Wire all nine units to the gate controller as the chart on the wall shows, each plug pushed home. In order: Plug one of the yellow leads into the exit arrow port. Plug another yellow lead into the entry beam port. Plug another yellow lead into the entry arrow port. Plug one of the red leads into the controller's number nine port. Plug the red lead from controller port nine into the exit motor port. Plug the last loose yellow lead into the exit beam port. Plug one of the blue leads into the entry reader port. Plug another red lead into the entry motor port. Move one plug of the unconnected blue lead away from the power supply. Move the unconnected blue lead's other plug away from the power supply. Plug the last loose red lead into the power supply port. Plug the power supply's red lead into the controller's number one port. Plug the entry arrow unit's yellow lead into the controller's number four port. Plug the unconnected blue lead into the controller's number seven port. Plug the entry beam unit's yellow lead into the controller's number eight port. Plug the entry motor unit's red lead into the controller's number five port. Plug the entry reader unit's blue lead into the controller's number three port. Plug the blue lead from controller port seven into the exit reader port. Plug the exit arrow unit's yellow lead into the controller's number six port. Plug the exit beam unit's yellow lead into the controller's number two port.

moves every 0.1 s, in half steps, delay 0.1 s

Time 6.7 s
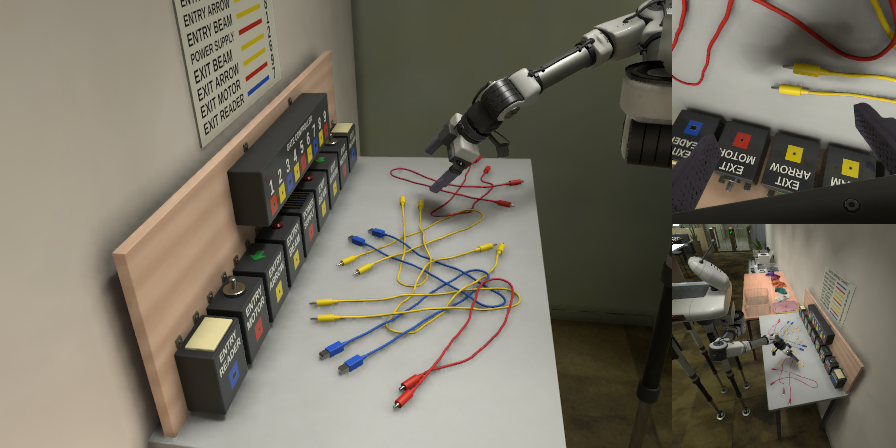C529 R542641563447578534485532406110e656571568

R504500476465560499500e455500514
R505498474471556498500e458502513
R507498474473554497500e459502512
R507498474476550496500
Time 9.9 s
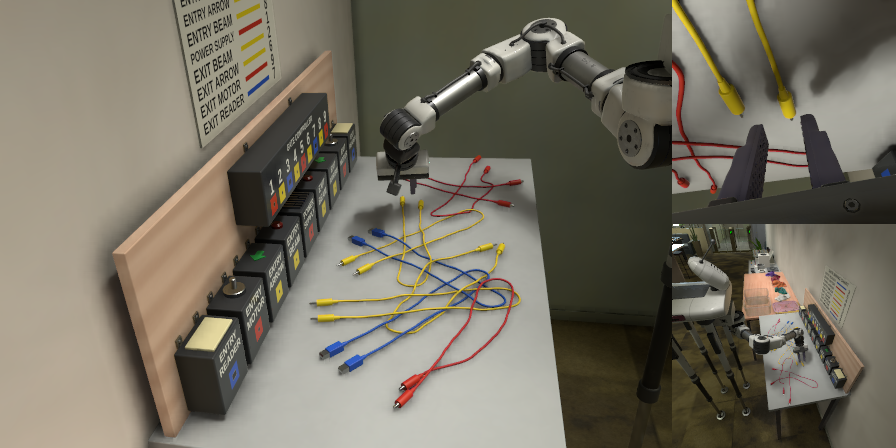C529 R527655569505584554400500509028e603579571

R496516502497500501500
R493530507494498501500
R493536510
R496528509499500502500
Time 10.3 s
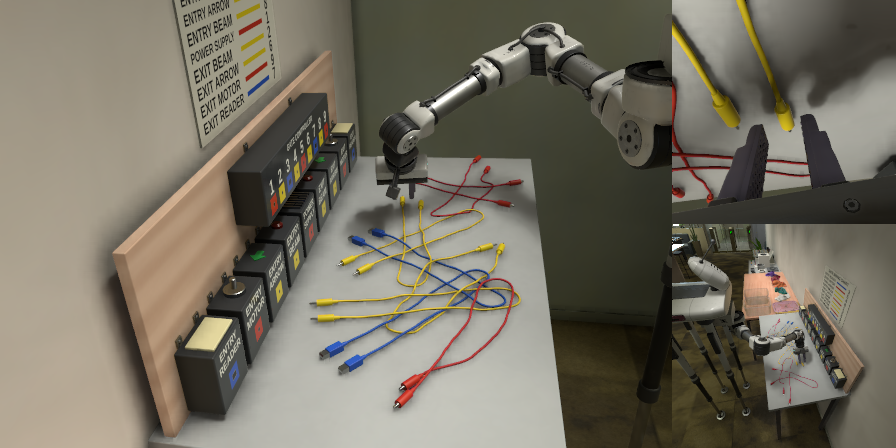C529 R526660570504585552400500508028e604582572

R500518504
hold
hold
R500498500500500500472
Re497494498
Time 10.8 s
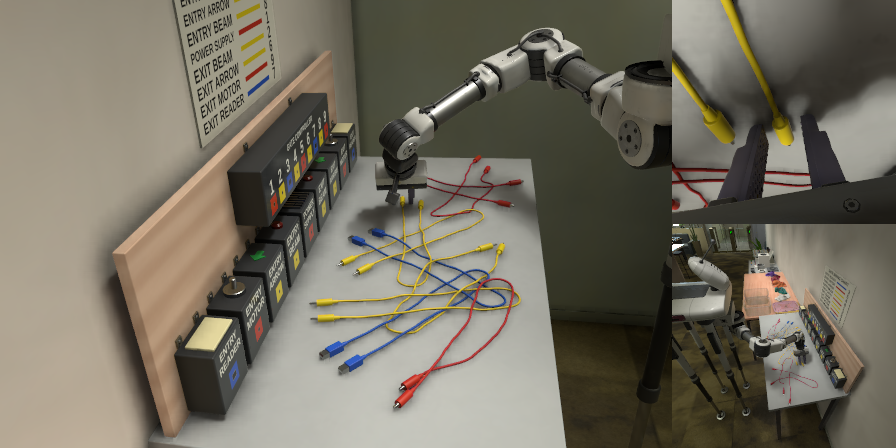C529 R526662571504585552400500508028e603584572

hold
hold
hold
hold
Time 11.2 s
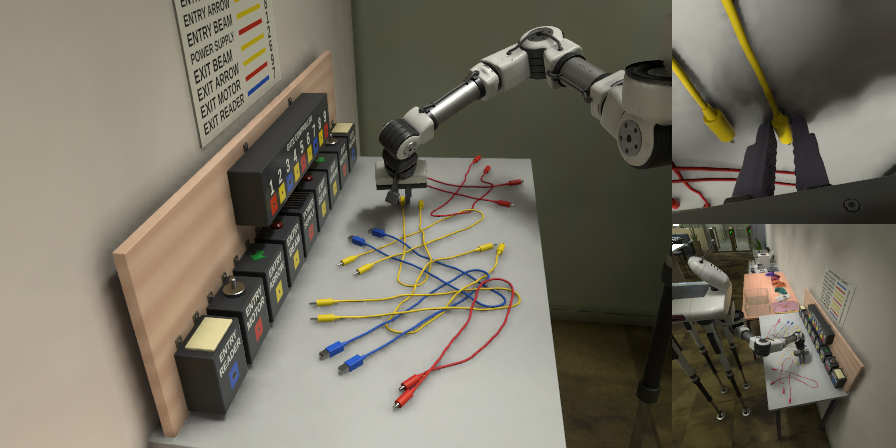C529 R526662571504585552400500508012e603583572

hold
hold
R500482496
R497462493500496500500
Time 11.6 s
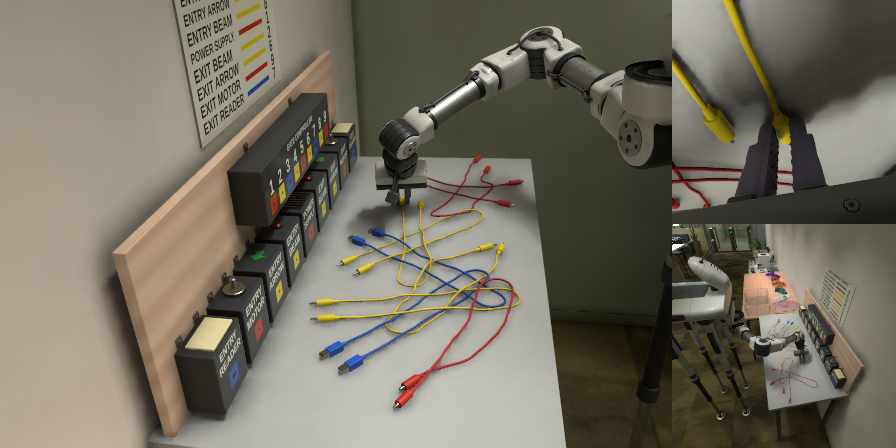C529 R526661571504585552400500508011e603582572

R485452493500476500500
R474456495500454500500e527466498
R464468501500440500500e535470501
R456482505497434501500e534486503
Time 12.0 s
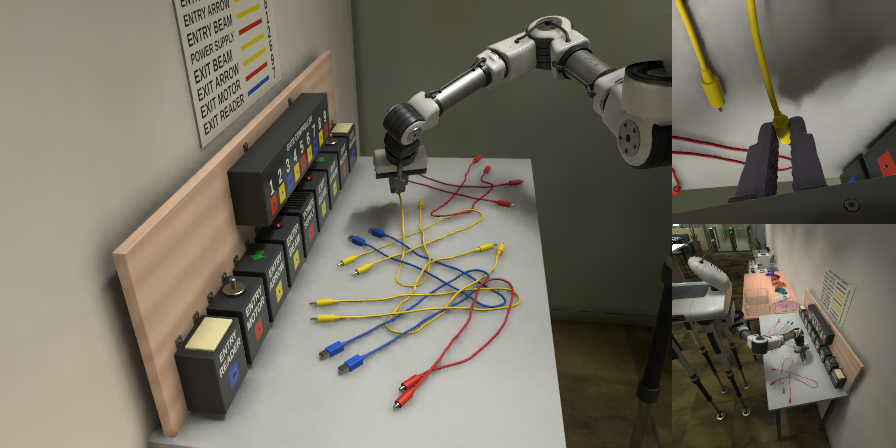C529 R523653570492585552401500486011e606578572

R453494506497432501500e532502506
R455500507500432500500e535506508
R456502505500432500500e531510508
R456502505499432502500e531514508
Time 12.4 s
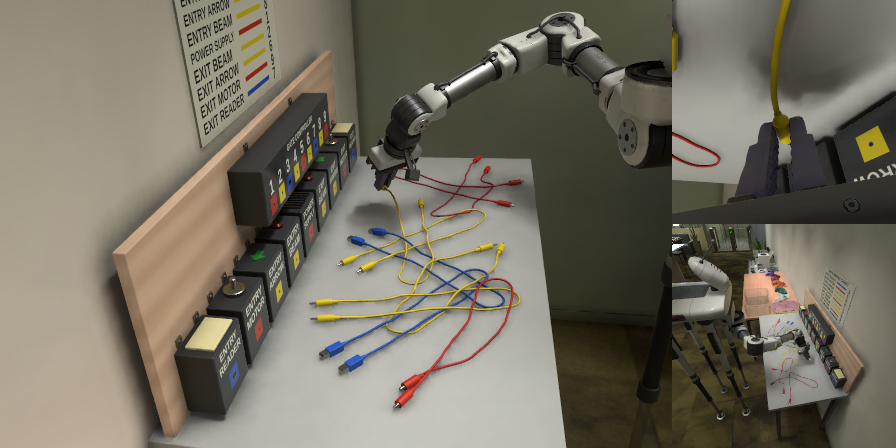C529 R512651571467585540423500436011e615577573

R456502502497432501500e522518507
R457502503500434500500e517518506
R454502501500436500500e506524506
R455502504500444500500e492526505
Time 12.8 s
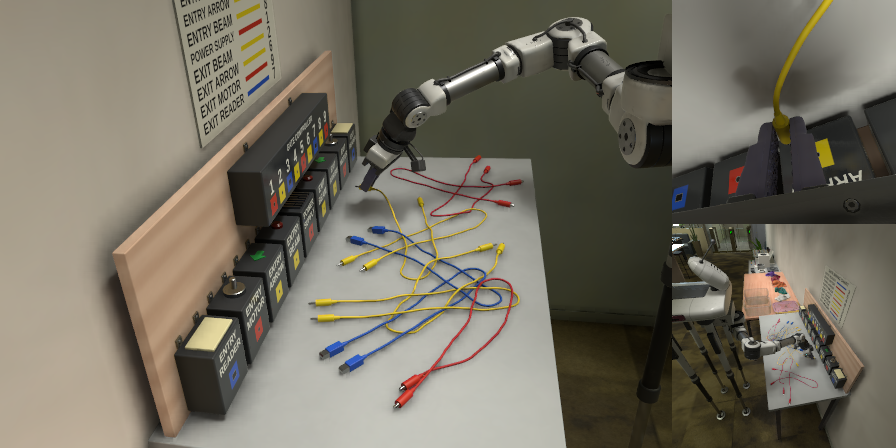C529 R504651572453585523455500411011e618580574

R459504505500462500500e480520501
R466504504500480500500
R479502503500492500500
hold
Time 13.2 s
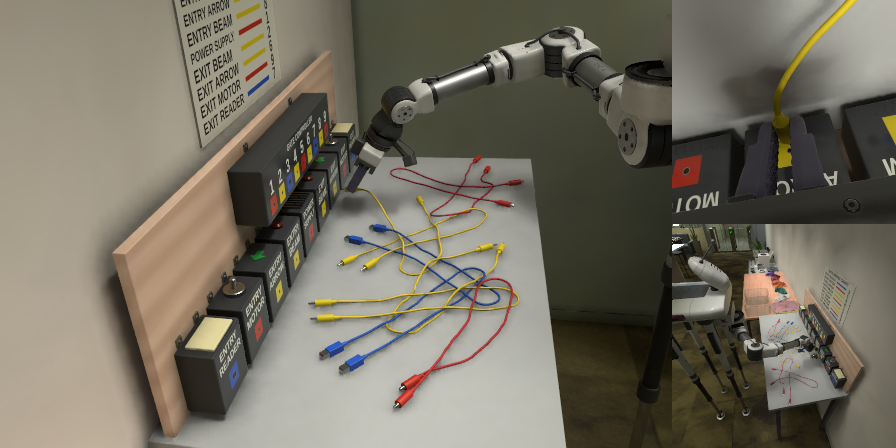C529 R496652573449585511478500403011e615584575

hold
hold
R500500500
hold
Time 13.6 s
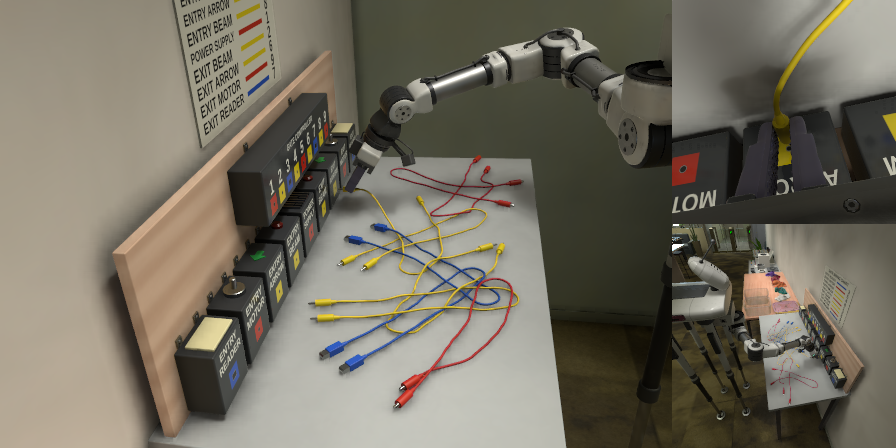C529 R496652573449585511478500402011e614585575

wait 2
R496500502
R495498504
R492498505
R492500502502500501500
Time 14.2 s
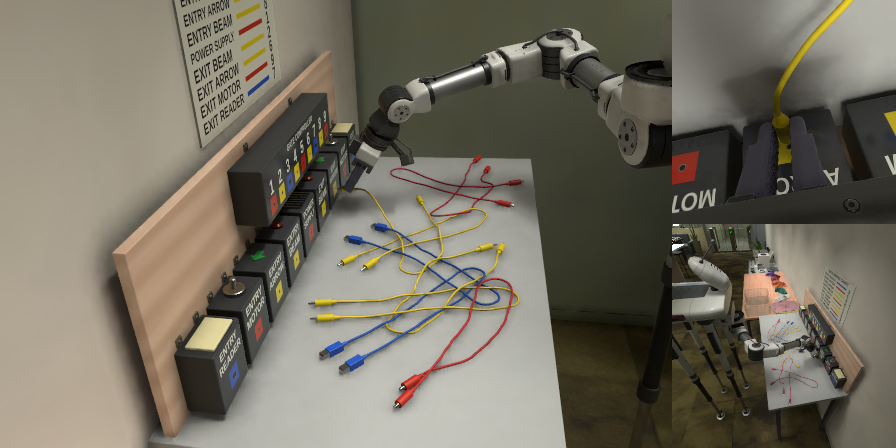C529 R495651573449585511478500402011e613585575

R490500501
R491500503
R489500502
R489500502
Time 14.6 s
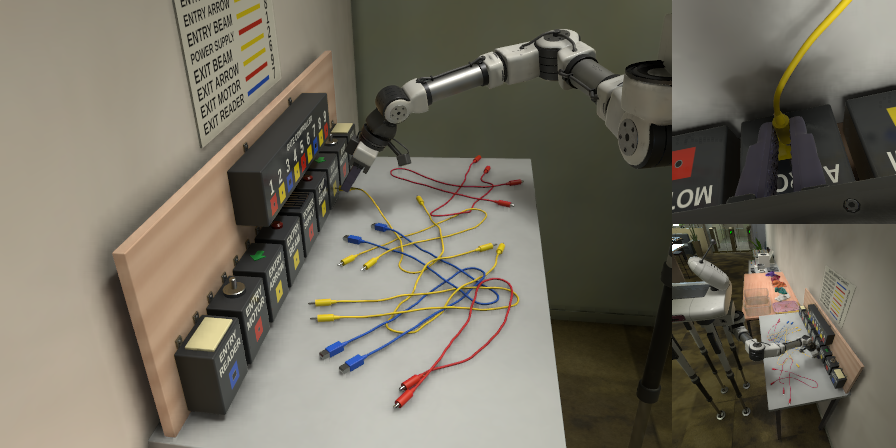C529 R493651574449585512478500402011e612585574

R486500503
R484500502501498503500
R484500502
R482500502500498504500
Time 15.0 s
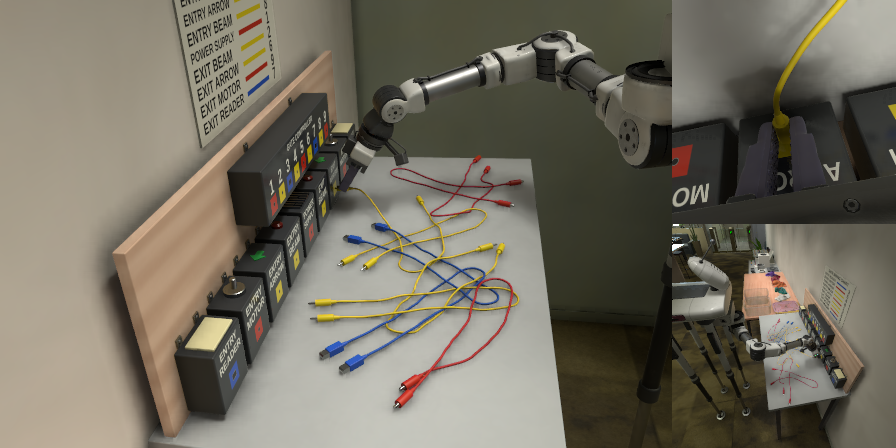C529 R492651574449585511478500402011e610586574

R480500501501498506500
R477498502502498508500
R478498500
R476498501500498507500
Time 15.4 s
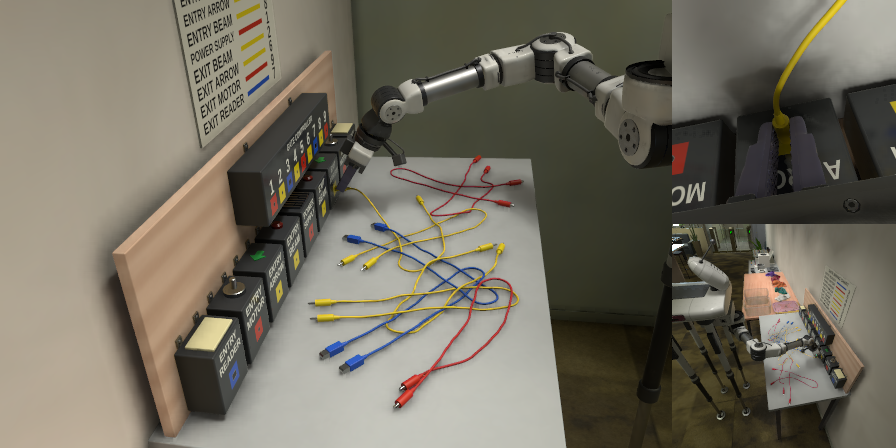C529 R491652574448585511479500402011e610587574

hold
hold
R490498501501500503500
R502500501500500500516e503492499
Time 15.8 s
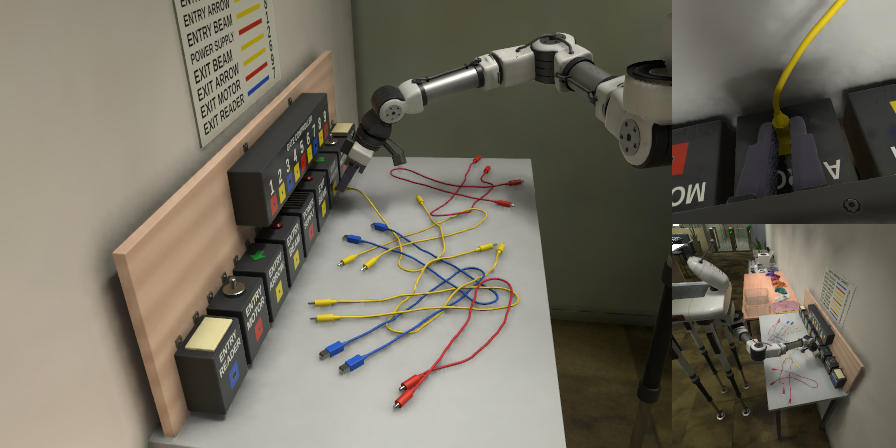C529 R491652574448585511479500402011e609587574

R503500499
R503500499
hold
hold
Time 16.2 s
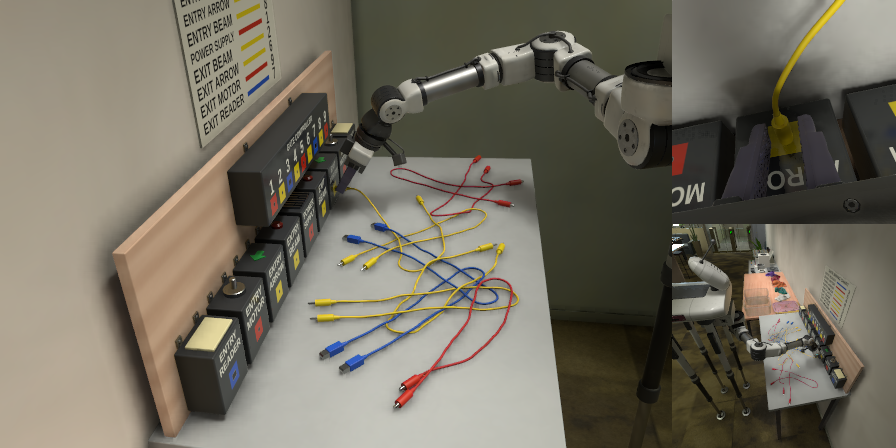C529 R491651574448585511479500402027e610586574

hold
R503498499
R511486498
R521470490
R529458466
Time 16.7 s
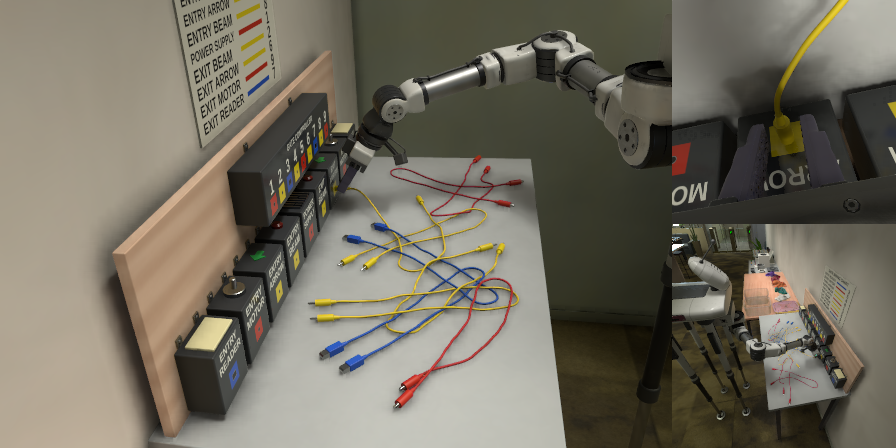C529 R492651574448585511479500402027e611585574

R528454437500498500500e522458495
R518466409500496500500e505458492
R507482390500494500500e485470490
R498496382500494500500e469480489
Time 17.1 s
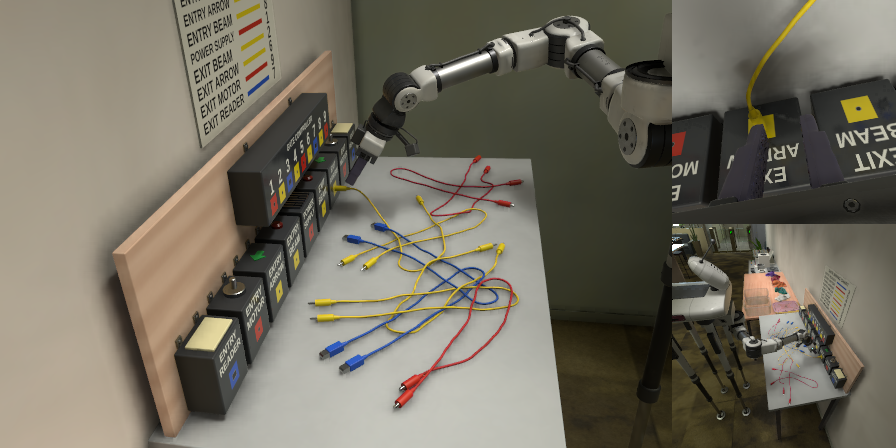C529 R497642559448585510481500402027e614577573

R490502382499492502500e455488488
R489504381501492503500e449490486
R490504382501492503500e444492483
R490502382499492502500e441496481
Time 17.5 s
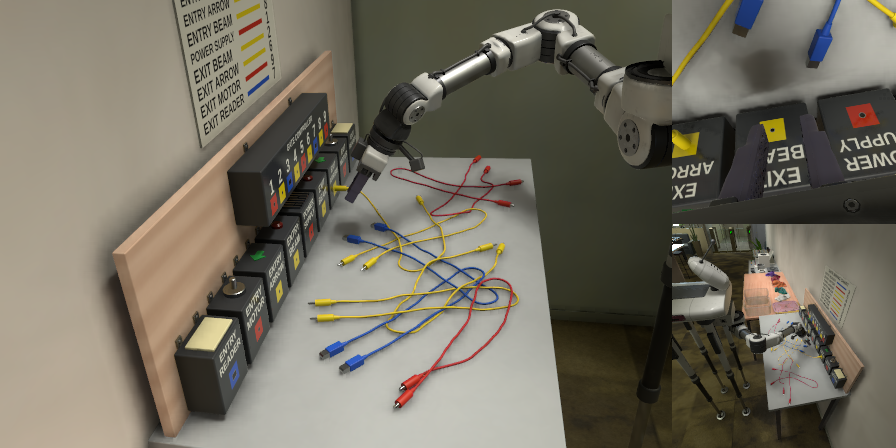C529 R496642537447584508485500401027e607574571

R490502382499492502500e436498478
R489504381499492502500e429500473
R489502381501490503500e427502469
R490504382501490503500e424502463
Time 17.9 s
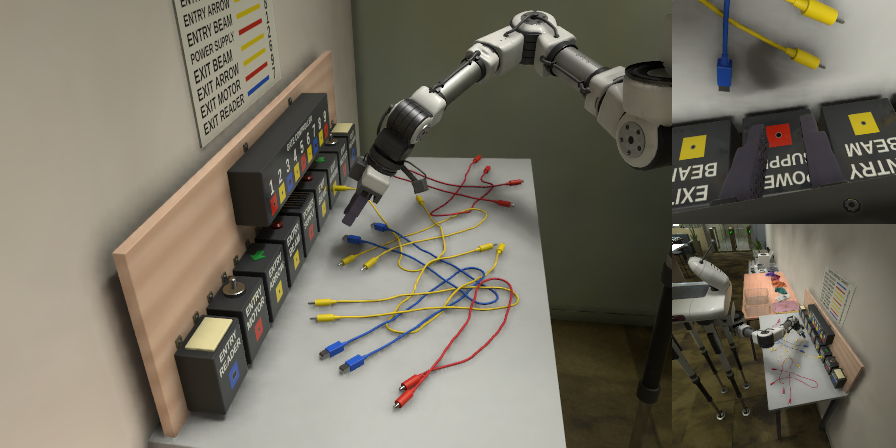C529 R494643509445583504491500400027e589574565

R490504382501492503500e421502456
R488510383499494502500e417508449
R483518387499494502500e417516444
R474536407500494500500e423526446
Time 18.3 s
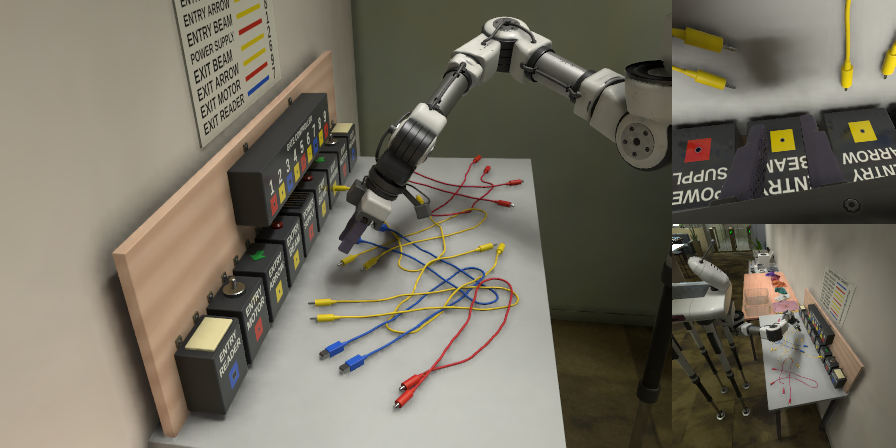C529 R491644484444583501497500400027e572575554

R468548432500496500500e437532454
R472548463
R479538484499498502500
R489520498
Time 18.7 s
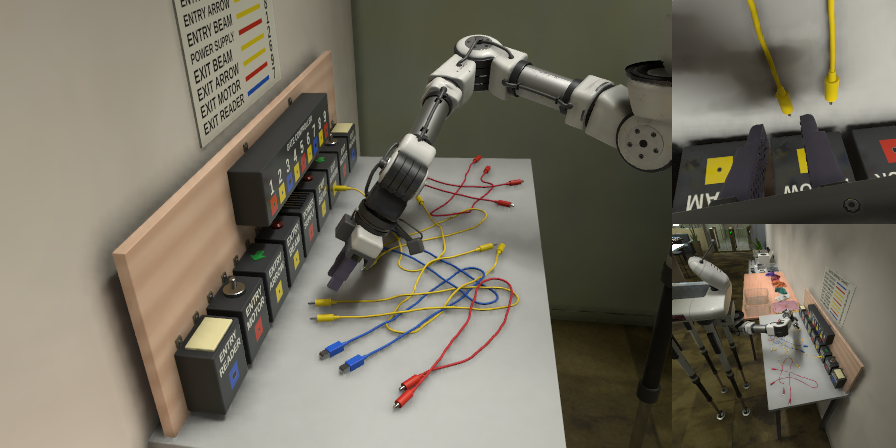C529 R485654472444583500499500400027e562582547

hold
R499500502
hold
R499502502
R492514502500498496500
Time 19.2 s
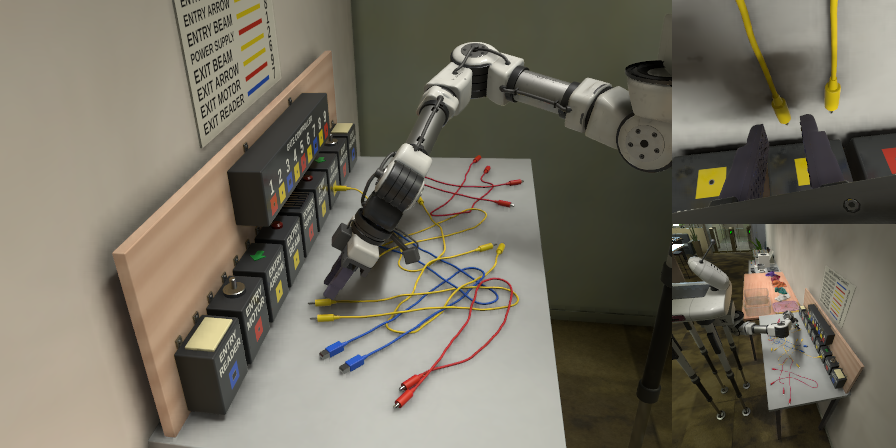C529 R484655472443582500500499400027e562583547

R486528503501498491500
R486532500500498493500
R488528500
R493516500
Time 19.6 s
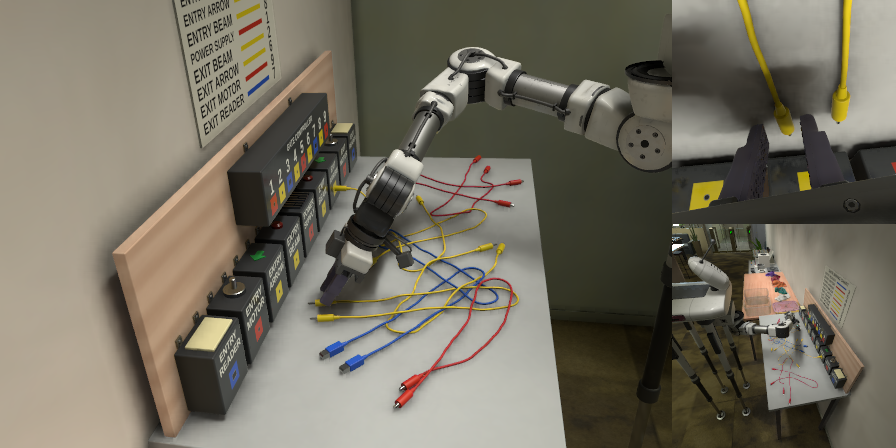C529 R482660472447585499501499400027e560587546

R498506499
hold
R500500500500500500472
hold
hold
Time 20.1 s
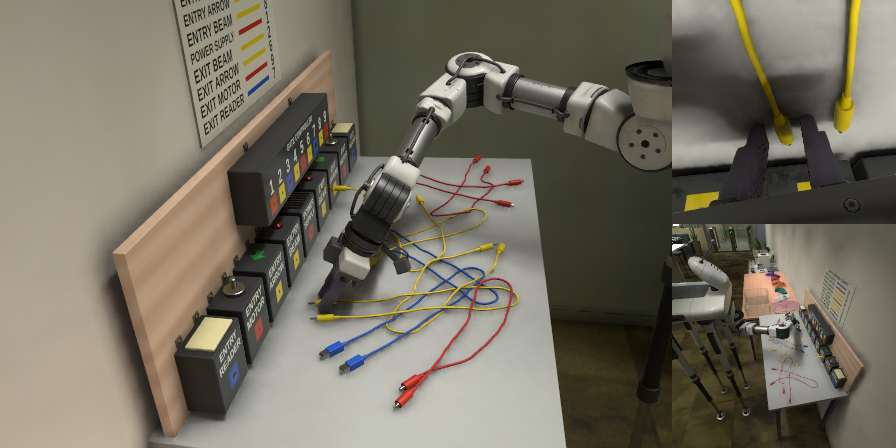C529 R481662472446584499501500400027e560587546

hold
hold
hold
hold
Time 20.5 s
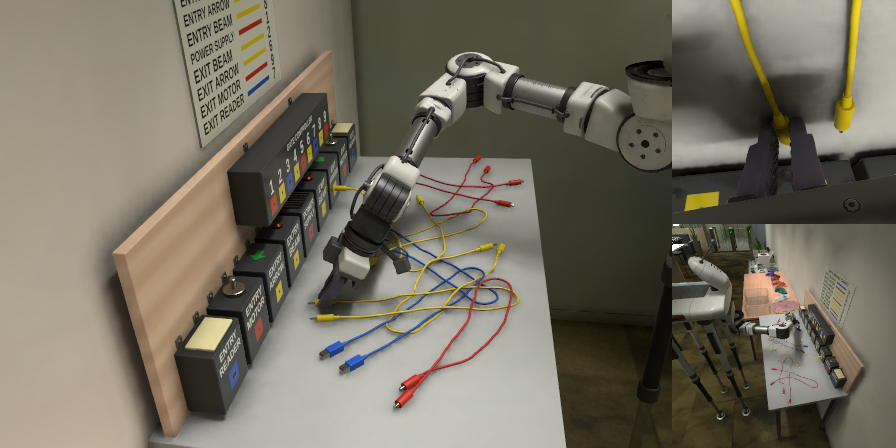C529 R481662472447584499501499400011e560587546

hold
R503484499e503482499
R506468502
R511446512500506500500
R513440528499514497500
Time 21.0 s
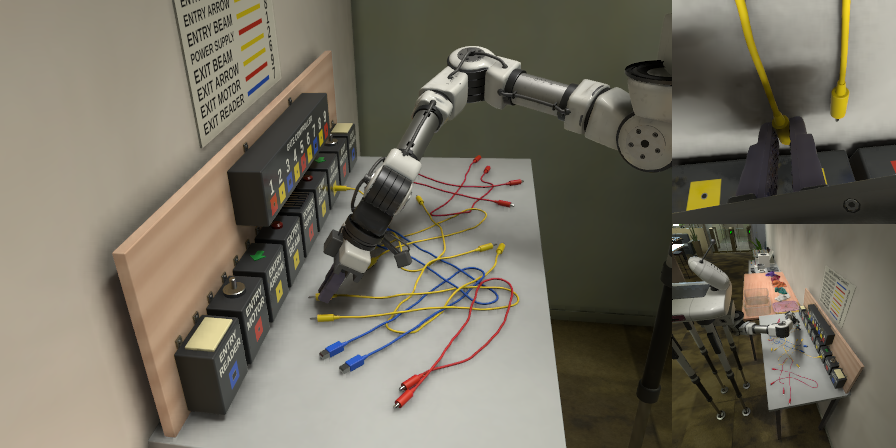C529 R482656473446584500500499400011e562583547

R511452560499522497500e532462521
R505478584499526497500e536476528
R488500585501524498500e525498523
R470512569501520498500e506510509
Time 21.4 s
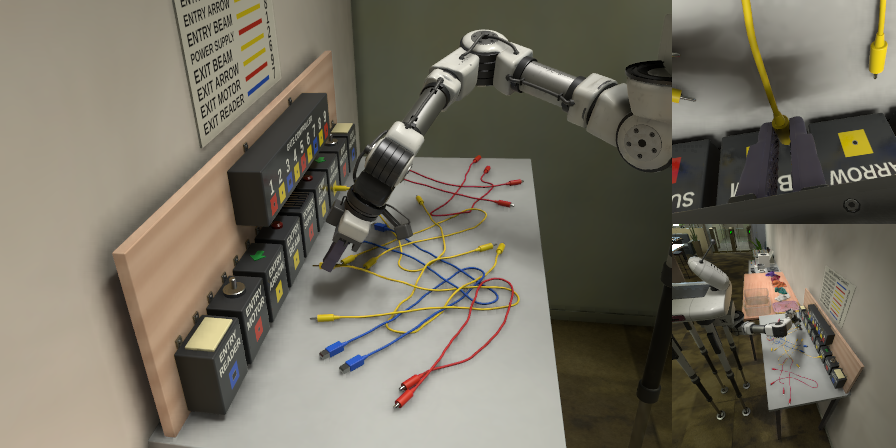C529 R483650488449585508483499401011e568578552

R466516542501512498500e496512500
R471512519e490510493
R484506506
hold
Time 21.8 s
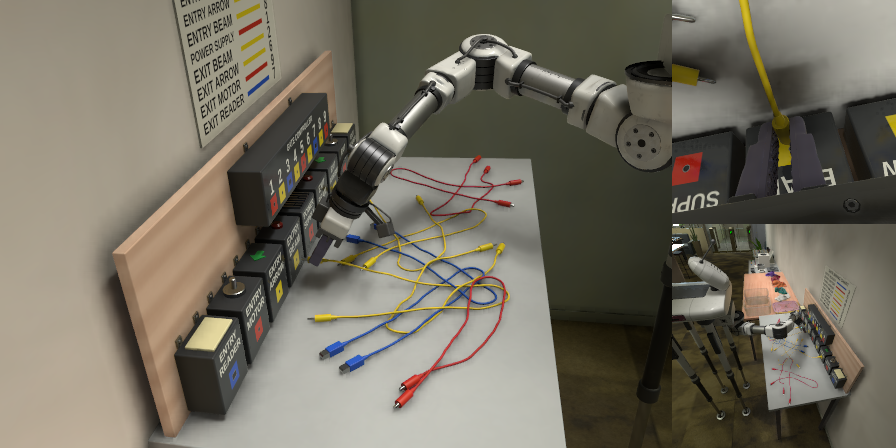C529 R477652494450586511478500402011e567580551

hold
hold
R498500499
R496500500
R493498500499500502500
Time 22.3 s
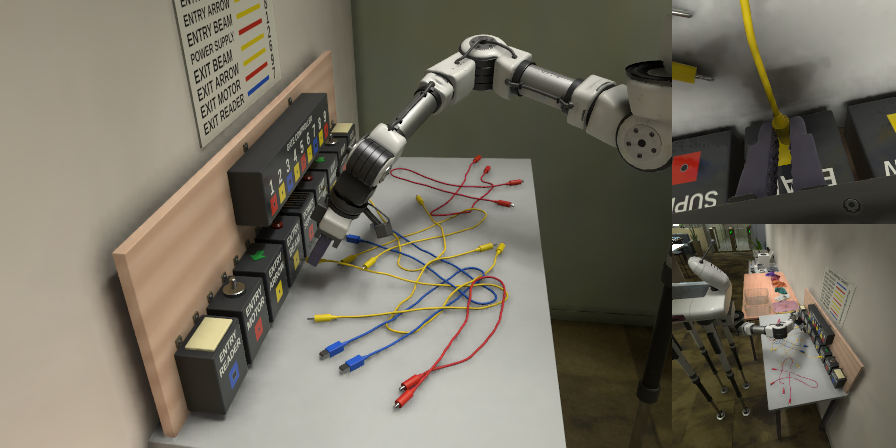C529 R477652494450586511478500402011e567581551

R492498502
R491500503
R489500502
R490500501
